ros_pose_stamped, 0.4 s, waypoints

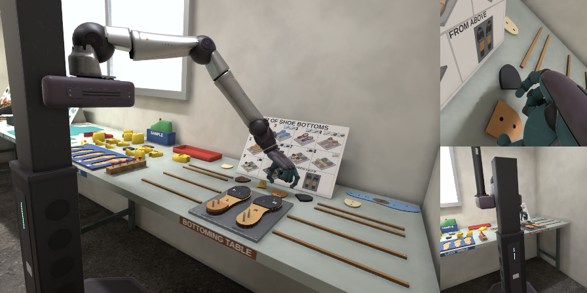R 532 -462 40, -1 1 -100, 13 -99 -1, 40, tips 15 9 117, 15 85 117, 7 43 74, -10 40 66, -21 39 59. Base. Camera -328 -803 378, 78 59 -23, 61 -79 7
pose: {position: {x: 0.5317, y: -0.4618, z: 0.0404}, orientation: {x: -0.998, y: -0.064, z: 0.002, w: 0.004}}
gripper: {position: 0.0404}
thumb: {thumb_x: 0.0150, thumb_y: 0.0086, thumb_z: 0.1165}
index: {index_x: 0.0148, index_y: 0.0848, index_z: 0.1173}
middle: {middle_x: 0.0067, middle_y: 0.0432, middle_z: 0.0736}
ring: {ring_x: -0.0095, ring_y: 0.0400, ring_z: 0.0661}
little: {little_x: -0.0211, little_y: 0.0387, little_z: 0.0593}
base: {forward: 0.0000, left: 0.0000, turn_left: 0.000}

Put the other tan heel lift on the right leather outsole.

pose: {position: {x: 0.5305, y: -0.4586, z: 0.0044}, orientation: {x: -0.998, y: -0.069, z: 0.003, w: 0.004}}
gripper: {position: 0.0406}
thumb: {thumb_x: 0.0149, thumb_y: 0.0091, thumb_z: 0.1162}
index: {index_x: 0.0148, index_y: 0.0847, index_z: 0.1174}
middle: {middle_x: 0.0067, middle_y: 0.0432, middle_z: 0.0737}
ring: {ring_x: -0.0096, ring_y: 0.0399, ring_z: 0.0661}
little: {little_x: -0.0208, little_y: 0.0386, little_z: 0.0590}
base: {forward: 0.0000, left: -0.0001, turn_left: 0.000}
